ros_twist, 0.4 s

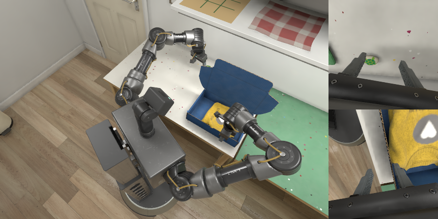R 427 -157 96, 0 0 -100, 93 37 0, 49. L 676 363 76, 26 1 -97, -16 99 -3, 79. Base. Camera -57 -320 1060, 27 43 -86, 84 -54 -1

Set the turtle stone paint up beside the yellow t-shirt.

right_twist: {linear: {x: 0.000, y: 0.000, z: 0.000}, angular: {x: 0.00, y: 0.00, z: 0.00}}
right_gripper: {position: 0.049}
left_twist: {linear: {x: 0.104, y: -0.051, z: -0.013}, angular: {x: 0.05, y: 0.03, z: 0.25}}
left_gripper: {position: 0.079}
cmd_vel: {linear: {x: 0.000, y: 0.000}, angular: {z: 0.000}}
